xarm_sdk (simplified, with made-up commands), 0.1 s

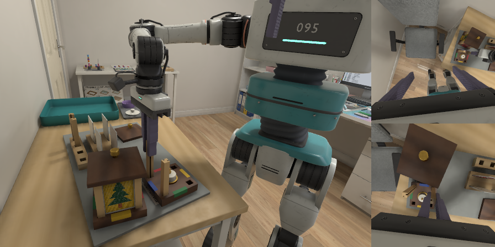R 429 -269 126, -1 0 -100, -33 -94 0, 15. L 437 60 442, 0 0 -100, 0 -100 0, 128. Base. Camera 785 76 428, -76 -50 -40, -57 82 7
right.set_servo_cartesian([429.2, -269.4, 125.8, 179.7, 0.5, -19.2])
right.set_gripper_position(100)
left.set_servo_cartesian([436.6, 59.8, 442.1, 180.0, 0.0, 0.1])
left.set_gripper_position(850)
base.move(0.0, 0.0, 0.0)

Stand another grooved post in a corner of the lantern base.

right.set_servo_cartesian([429.1, -269.4, 120.3, 179.7, 0.5, -19.1])
right.set_gripper_position(0)
left.set_servo_cartesian([436.5, 59.7, 442.1, 180.0, 0.0, 0.1])
